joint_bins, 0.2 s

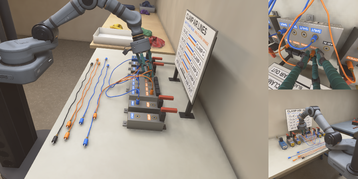R joints -54 50 45 74 -40 50 -43, 708 71 898, 37 -28 -89, -68 57 -46, 28. Torso joints 685. Base. Camera 603 -795 1362, 3 84 -54, 100 2 10

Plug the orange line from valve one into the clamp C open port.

130 125 122 128 128 135 123 56 128 128 128 128
